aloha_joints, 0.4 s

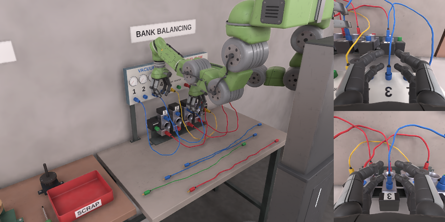R joints -23 3 69 26 43 -123 -26, 533 -8 964, -2 0 -100, -3 100 0, 24, tips 19 -20 147, 18 20 146, -18 20 147, -18 -20 146. L joints -3 26 63 18 53 -138 -33, 627 168 1076, -2 0 -100, -1 100 0, 23, tips 19 20 146, 18 -19 147, -18 -20 147, -18 20 147. Torso joints 807. Base. Camera -433 892 1590, 73 -52 -43, -59 -81 -3
[-0.058, 0.455, 1.105, 0.310, 0.917, -2.415, -0.584, 0.18, 0.019, 0.020, 0.146, 0.018, -0.019, 0.147, -0.018, -0.020, 0.147, -0.018, 0.020, 0.147, -0.401, 0.054, 1.212, 0.452, 0.742, -2.143, -0.460, 0.19, 0.019, -0.020, 0.147, 0.018, 0.020, 0.146, -0.018, 0.020, 0.147, -0.018, -0.020, 0.146, 0.807, 0.000, 0.000, 0.000]

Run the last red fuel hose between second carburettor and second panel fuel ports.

[-0.058, 0.432, 1.134, 0.313, 0.924, -2.425, -0.576, 0.18, 0.019, 0.019, 0.146, 0.018, -0.019, 0.147, -0.018, -0.020, 0.147, -0.018, 0.020, 0.147, -0.404, 0.032, 1.232, 0.462, 0.745, -2.150, -0.453, 0.19, 0.019, -0.020, 0.147, 0.018, 0.020, 0.146, -0.018, 0.020, 0.147, -0.018, -0.020, 0.146, 0.807, -0.080, 0.000, 0.002]
